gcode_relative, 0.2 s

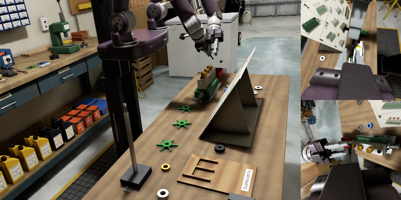R 421 -12 1046, 11 71 -70, 11 -71 -70, 5. L 423 44 1020, 11 -71 -70, -99 0 -15, 26. Base. Camera 777 -1277 1385, -45 80 -40, 89 45 -11

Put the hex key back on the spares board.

T1 G91 G1 X0.0 Y0.0 Z0.0 A0.0 B0.0 C0.0 S0.0
T2 G91 G1 X0.5 Y-6.0 Z-5.9
